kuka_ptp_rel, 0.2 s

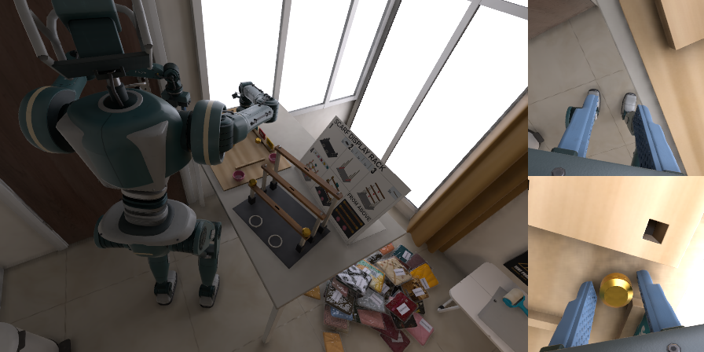R joints 72 31 -88 53 82 -76 -37, 588 -273 22, 0 0 -100, 87 -49 0, 41. L joints 92 16 -101 90 -88 80 -113, 456 19 138, 0 0 -100, -12 -99 0, 36. Torso joints 396. Base. Camera -527 -348 869, 67 -3 -74, 4 -100 8

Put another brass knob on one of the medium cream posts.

R: PTP_REL {A1 -0.01, A2 -0.08, A3 0.01, A4 -0.04, A5 -0.03, A6 -0.03, A7 0.05}
R: GRIP(1.7)
